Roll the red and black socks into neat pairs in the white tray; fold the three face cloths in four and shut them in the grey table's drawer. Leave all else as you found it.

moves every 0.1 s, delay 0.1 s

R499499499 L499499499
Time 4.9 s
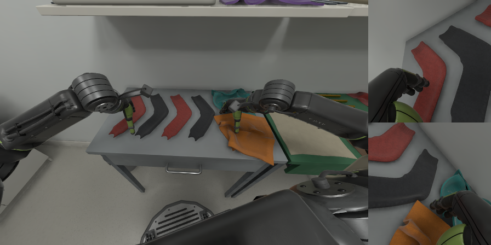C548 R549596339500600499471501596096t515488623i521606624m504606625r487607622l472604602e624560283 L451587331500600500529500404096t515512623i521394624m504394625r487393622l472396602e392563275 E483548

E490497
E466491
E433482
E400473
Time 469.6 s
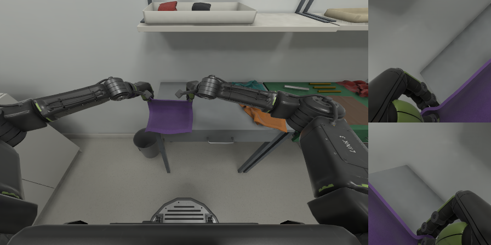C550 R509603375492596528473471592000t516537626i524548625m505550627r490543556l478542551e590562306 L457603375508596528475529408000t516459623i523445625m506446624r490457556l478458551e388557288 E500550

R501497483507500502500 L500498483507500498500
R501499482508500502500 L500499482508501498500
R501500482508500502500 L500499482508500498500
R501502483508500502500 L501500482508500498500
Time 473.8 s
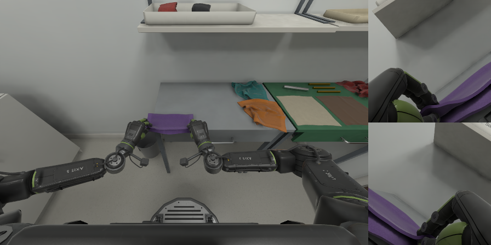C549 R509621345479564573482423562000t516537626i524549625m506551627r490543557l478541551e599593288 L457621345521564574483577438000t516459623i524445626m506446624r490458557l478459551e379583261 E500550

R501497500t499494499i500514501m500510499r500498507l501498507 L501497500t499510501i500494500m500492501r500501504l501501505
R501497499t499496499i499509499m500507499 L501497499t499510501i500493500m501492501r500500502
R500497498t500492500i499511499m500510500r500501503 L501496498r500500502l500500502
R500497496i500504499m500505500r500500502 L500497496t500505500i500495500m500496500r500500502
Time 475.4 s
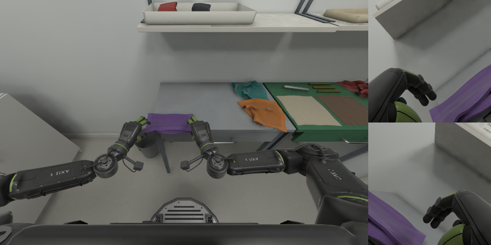C549 R510615338480569569480428567042t515518624i524575625m507575625r490540566l479539560e601590288 L456615337522569569479572434042t515481624i524425625m507425625r490460566l478461559e374576257 E500550

hold
hold
R504494497t500498500i500502500m500503500 L496495500496503503500t500502500i500499500m500498500
R508490495499500500500t500495500i500505500m500505500 L491490502493506506500t500504500i500497500m500497500
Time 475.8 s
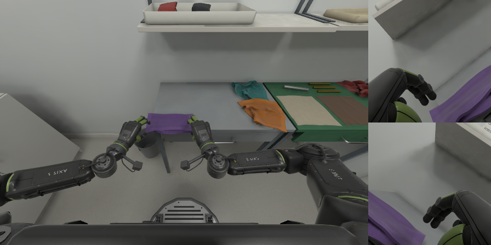C549 R511614337480569569480428567043t515518624i524576625m507575625r490540566l479539560e602590288 L456615337522571567477570432042t515482624i524424625m507424625r490460566l478461559e374574256 E500550

R511490495 L488488503493507507500
R512492495499500500500t500495500i500505500m500505500 L487490504493508508500t500504500i500496500m500497500
R513494495499500499500 L486492505494510509500
R514496494499500499500t501496500i500504500m500504500e513490494 L486494506496511509500t500503500i500497500m500497500
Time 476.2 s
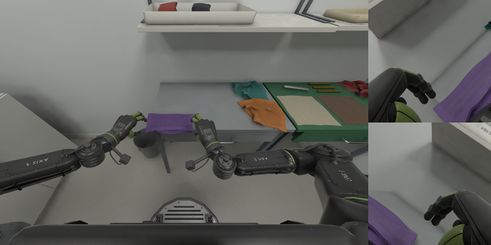C549 R515611335481571568480429568054t514512624i524581625m507582625r490540566l479539560e607587286 L450611339521580556461559430051t515486624i524420625m507421625r490460566l478461559e370564253 E500550

R515497494499500500500 L486498507498511508500
R516498494499500500500t500495500i500504500m500504500 L487500507499512508500t500502500i500498500m500497500
R516501494498500500500 L488502507500511508500
R516503494t500496500i500504500m500504500 L487503507501511507500t500502500i500498500
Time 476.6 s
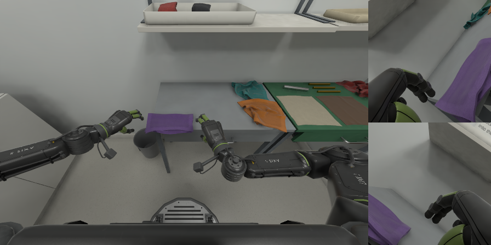C549 R522610333481572567480431569063t515508624i524586625m507586625r490540566l479539560e613583281 L444611342520584551442552437056t514488624i524418625m507418625r490460566l478461559e370559251 E500550

R516504494 L488504508501511506500
R517505494499501500500t500497500i500503500m500503500 L489505509502512506500t501502500i500498500m500498500
R517505494 L491506509504513506500
R516506494499501499500t500497500i500503500m500503500 L493507509505513506500
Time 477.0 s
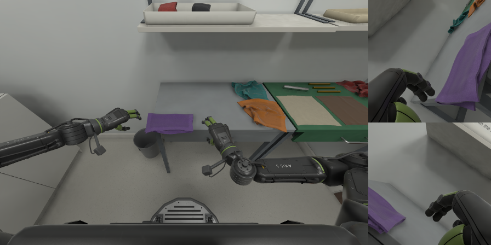C549 R530613330482573566480432571070t515504624i524589625m507589625r490540566l479539560e619581275 L439614346522583551426548453059t515490624i524416625m507416625r490460566l478461559e370555255 E500550

R516507495e510492489 L498509509505514504500t500501500
R516507495499501500500t500497500i500503500m500503500 L503510508505514502500
R516507495 L506510507505513501500
R515508494t500496500i500504500m499504500 L509510506505511499500t500501500i500499500
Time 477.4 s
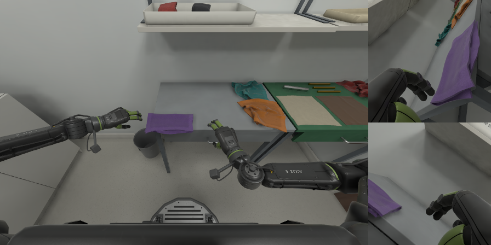C549 R536616328483574565481433571075t515502624i524592625m507592625r490540566l479539560e623578269 L440618349529581552418548471060t515491624i524416625m507415625r490460566l478461559e372556261 E500550

R515509495500501500500i500503500 L511509506505510498500
R515509495t500495500i500504500m500504500 L511509505504509498500
R514509495500501500500m500503500 L511508505504508498500
R514510495500502500500t500496500i500504500m500504500 L512508504504507497500
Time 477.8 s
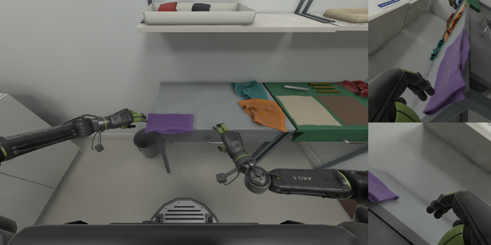C549 R543621326484574565482433572085t515496624i524597625m506597625r490540566l479539560e626577264 L445623352540575552416553487061t515491624i524415625m507415625r490460566l478461559e375561268 E500550

R512510496500502500500 L513508504503507497500
R512510496500502500500t500496500i500504500m500504500 L513508504502507497500
R511510496500502500500m500503500 L512507504502507496500
R510511496t500496499i500504499m500505500 L511507503502506496500
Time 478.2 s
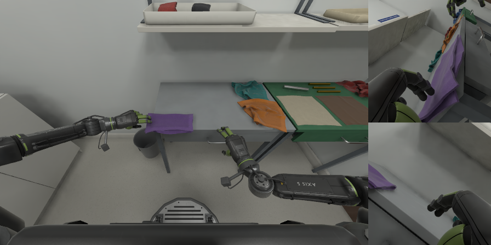C549 R547625324485574566484433572094t515492624i524601625m506601625r490540566l479539560e628576260 L450626354548572550418557496061t515491624i524415625m507415625r490460566l478461559e379566274 E500550

R509510497500502500500 L507504502502503498500
R508510496500502500500t500496499i500504499m500505500 L503500500
R507511496500502500500m500503500
R506510497500502500500
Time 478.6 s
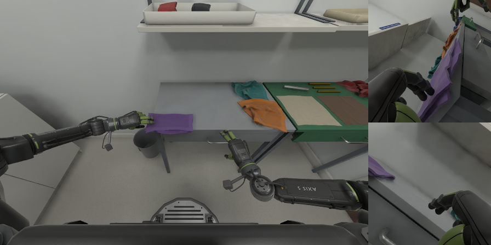C549 R551630323487574566486433573096t515488623i524606624m506606625r490540566l479539560e628577259 L452627354551570550419559500061t515491624i524415625m507415625r490460566l478461559e380568276 E500550

R504506499
hold
hold
R500499499
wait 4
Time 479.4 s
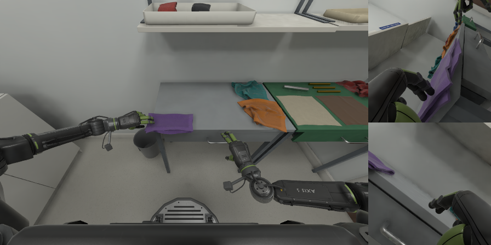C549 R552631323488574566487433573096t515488623i524606624m506606625r490540566l479539560e628578258 L452627354551570550419559500061t515491624i524415625m507415625r490460566l478461559e380567276 E500550

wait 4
L503498499500500496500
L506497499500500493500
L508498500500500495500
L510498500
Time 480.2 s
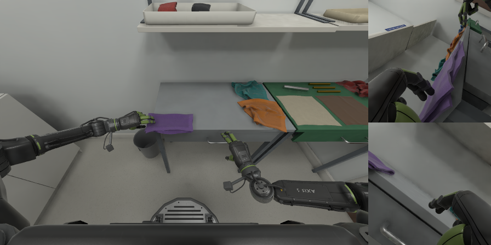C549 R552631323488574566487433573096t515488623i524606624m506606625r490540566l479539560e628578258 L454626355555567550423564499061t515491624i524415625m507415625r490460566l478461559e381570276 E500550

L511499499
L510499499
L509500500
L509499500t500498500i500501500
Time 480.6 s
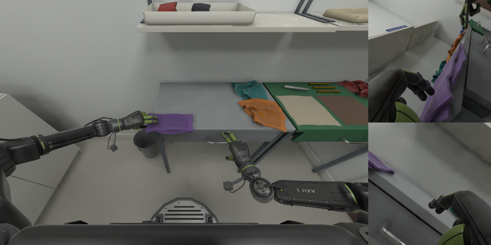C549 R552631323488574566487433573096t515488623i524606624m506606625r490540566l479539560e628578258 L459626355555567550423564499061t515491624i524415625m507415625r490460566l478461559e382571277 E500550

L507498499t500494500i499503500m500503500r500500499
L504498499t500496500i500504500r500499500
L501498500t500495500i500503500r500500499
L499497500t500498500i500504500m500504500r500500501
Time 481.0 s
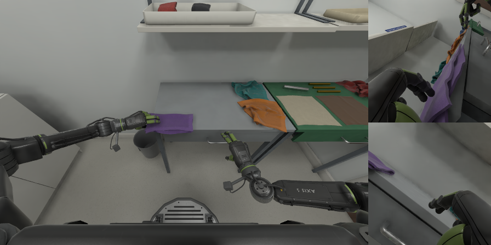C549 R552631323488574566487433573096t515488623i524606624m506606625r490540566l479539560e628578258 L461626355555567550423564499053t515486624i524419625m507418625r490460566l478461559e382571277 E500550

L498496499t500496500i500502500m500502500r500501500
L498497499i500504500m500504500
L498497499t500497500i500502500m500501500
L498497499t500493499i500504499m500504499r500499498l501500498
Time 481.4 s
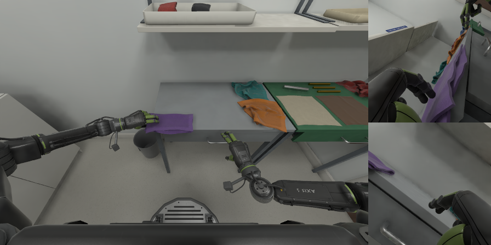C549 R552631323488574566487433573096t515488623i524606624m506606625r490540566l479539560e628578258 L460625354555567550423564499047t515483624i524422625m507422625r490460566l478461559e382570277 E500550

L498497499t500499500i500501500m500501500r500499500l501500500
L498497500t500495500i500503500m500504500r500499499l500500499
L498497500t500499501i500504501m500504501r500500501l500500501
L498497499t500497500m500505500
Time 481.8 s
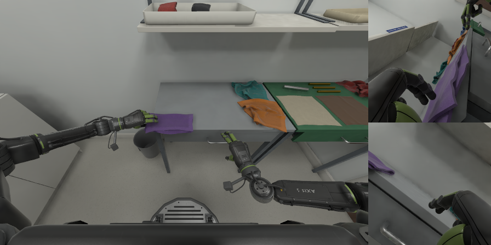C549 R552631323488574566487433573096t515488623i524606624m506606625r490540566l479539560e628578258 L459624355555567550423564499039t515479624i524425625m507425625r490459565l479460559e381569277 E500550

Lt500497500i500505500m500505500
L499497500t500496499i500502499m500502499
L498497500t500497500i500504500m500504500
Li500502500m500502500
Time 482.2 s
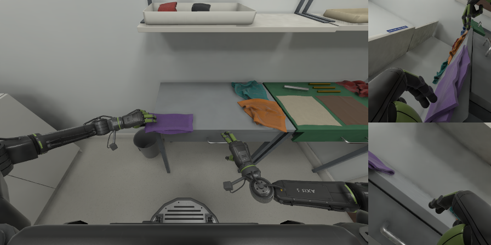C549 R552631323488574566487433573096t515488623i524606624m506606625r490540566l479539560e628578258 L458623355555567550423564499031t516475624i524430625m507430625r490460566l479460559e381569276 E500550

L498498499t500495499i500504499m500503499r500500498l500500499
Lt499497500i500505500m500505500r500500501l500501500
L499498499t499497500r500500501
L499498499r500500501l500500501
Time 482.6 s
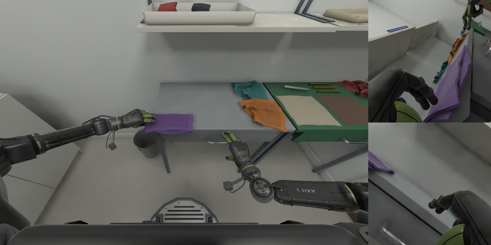C549 R552631323488574566487433573096t515488623i524606624m506606625r490540566l479539560e628578258 L458623354555567550423564499022t515472624i524435625m507435625r490460566l479461559e381569276 E500550

L498497500500500501500t500498501i500504500m500504500
L498498500t500497500i500505500m500505500
L498498499t500496500i500505500m500505500
L498499499500500501500t500495500i500505500m500505500
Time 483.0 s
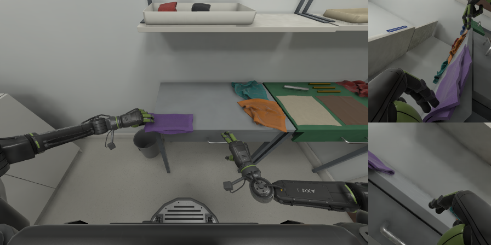C549 R552631323488574566487433573096t515488623i524606624m506606625r490540566l479539560e628578258 L457622354555567550423563499015t515469624i524440626m507440625r490460566l478461560e380568276 E500550

L499498499
L499498499500500501500t500496500i500506500m500505500
L498498499500500501500t500495500i500506500m500505500
L498499500500500501500t500495500i500506500m500505500
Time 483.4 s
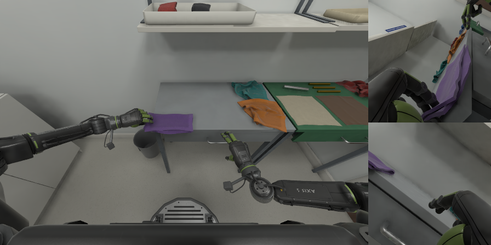C549 R552631323488574566487433573096t515488623i524606624m506606625r490540566l479539560e628578258 L456622354554568550422562499006t515465625i524445626m507444626r490460566l478461560e380567275 E500550

L498499500t500494500i500507499m500506500
Lt500493499i499508498m500507499
Lt500497499m499508499
Lt501488497m499507497l501500499
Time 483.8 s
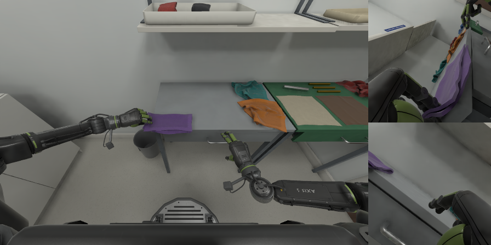C549 R552631323488574566487433573096t515488623i524606624m506606625r490540566l479539560e628578258 L456622354553568550421562499004t515467626i525449626m507447628r490460566l478461560e380567275 E500550

Lt501482495i497509497m499509495r500500497l501500497
Lt502477493i496510496m499510494
Lr500500497
Lr500500497l501500498
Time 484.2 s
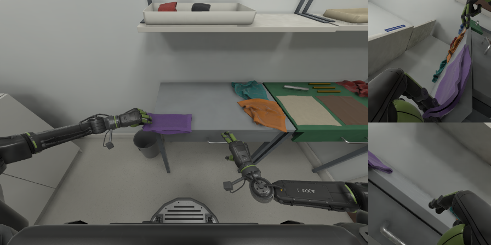C549 R552631323488574566487433573096t515488623i524606624m506606625r490540566l479539560e628578258 L456622354553568550421562499002t515465626i524449626m508447628r490460563l479461557e380567275 E500550

Lr500500497l501500498
Lr500500497l500500498
Lr500500497l500500498
Ll500500498
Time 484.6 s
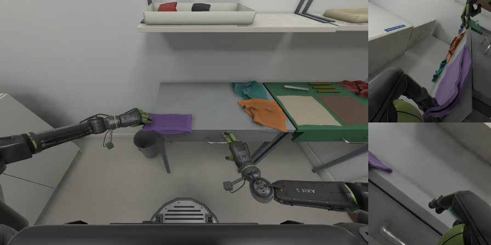C549 R552631323488574566487433573096t515488623i524606624m506606625r490540566l479539560e628578258 L455622354553568550421562499002t515465626i524449626m508447628r490460559l479461554e380567275 E500550

Lr500499497l500499498
Ll500499498
hold
Lr499499499l500499499
hold
Lr499499499l500499499
Lr500499499
Lr500498499
L501499499
L503495500500500502500
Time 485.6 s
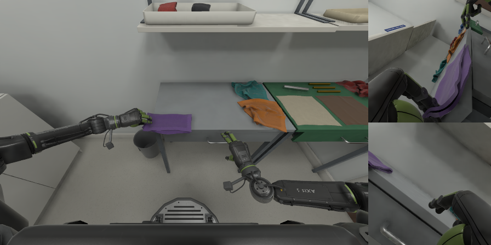C549 R552631323488574566487433573096t515488623i524606624m506606625r490540566l479539560e628578258 L456622354553568550421562499002t515465626i524449626m508447628r490457556l478458551e380567275 E500550

L506489500500500504500
L508486500500500506500
L509486500500500507500
L510487500500501508500
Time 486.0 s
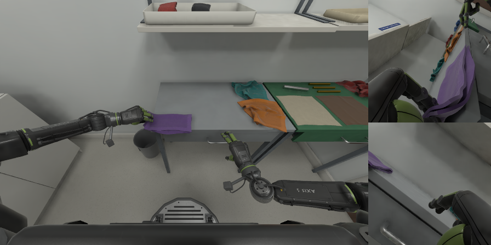C549 R552631323488574566487433573096t515488623i524606624m506606625r490540566l479539560e628578258 L458617355547572550417555499002t515465626i524449626m508447628r490457556l478458551e379562276 E500550

L510487499500501508500
L510487499500500509500
L511487499500500509500
L511487500500500510500
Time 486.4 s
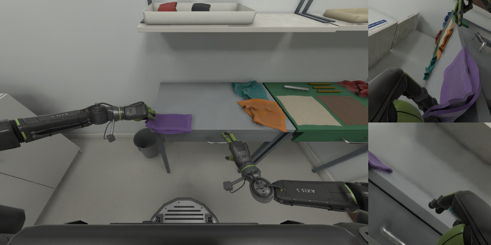C549 R552631323488574566487433573096t515488623i524606624m506606625r490540566l479539560e628578258 L462613355538578550410544500002t515465626i524449626m508447627r490457556l478458551e380554279 E500550

L512488500500500510500
L512488499500500511500
L512489499500500511500
L513489499500500512500
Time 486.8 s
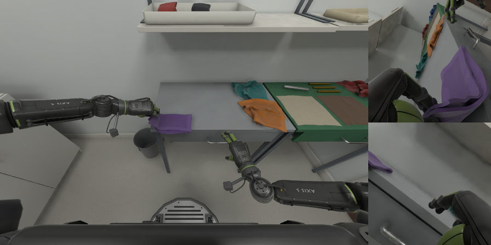C549 R552631323488574566487433573096t515488623i524606624m506606625r490540566l479539560e628578258 L467608355525583550404529500002t515465626i524449626m508447627r490457556l478458551e385540284 E500550

L514490499500500513500
L515491500500500513500
L515493499500500512500
L513495499500500511500
